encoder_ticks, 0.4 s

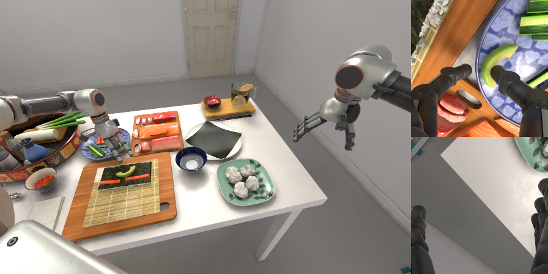R joints 92 26 -84 88 92 -97 -27, 654 -147 225, 0 0 -100, 0 100 0, 126, tips 0 -75 145, 23 74 147, 0 74 147, -23 74 147. L joints 89 74 -116 66 -68 72 53, 489 591 40, -8 -19 -98, 38 90 -20, 21, tips 0 22 145, 23 -100 132, 0 -17 146, -23 -99 132. Torso joints 766. Camera 127 32 622, 68 28 -68, 38 -93 0
3093,2342,1090,3055,3089,948,1739,126,0,-75,145,23,74,147,0,74,147,-23,74,147,3066,2891,726,2801,1269,2871,2654,21,0,22,145,23,-100,132,0,-17,146,-23,-99,132,766

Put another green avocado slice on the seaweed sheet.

3093,2342,1090,3054,3089,948,1739,126,0,-75,145,23,74,147,0,74,147,-23,74,147,3088,2911,723,2869,1192,2837,2722,19,0,21,145,23,-103,129,0,-16,147,-23,-102,129,766
